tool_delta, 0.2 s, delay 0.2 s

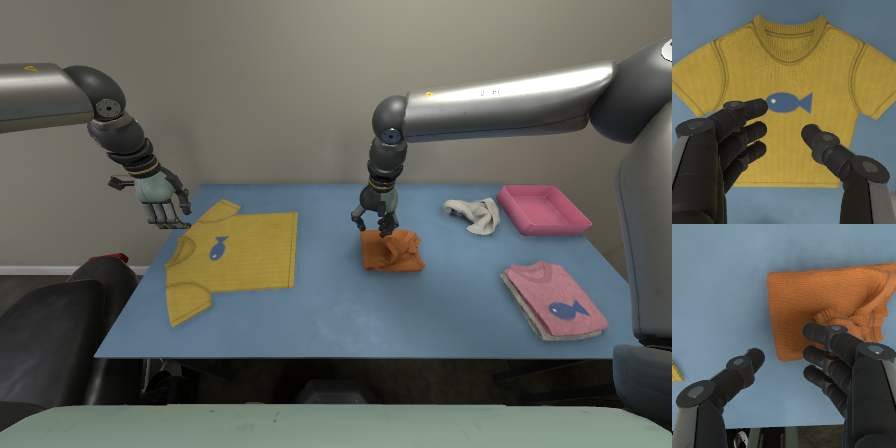R 103 478 408, -1 100 0, 100 1 0, 35, tips 0 -28 145, 23 26 146, 0 26 147, -23 26 146. L -411 437 407, 0 100 0, 0 0 100, 32, tips 0 26 145, 23 -24 147, 0 -24 147, -23 -24 146. Base. Head 0 49. Camera 602, 0 75 66, 100 0 0

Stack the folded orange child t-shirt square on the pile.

R500487501491501500499t500500500i500499500m500500500r500500500 L500500500500500500501t500500500i500500500m500500500r500500500 B500500500 E501500
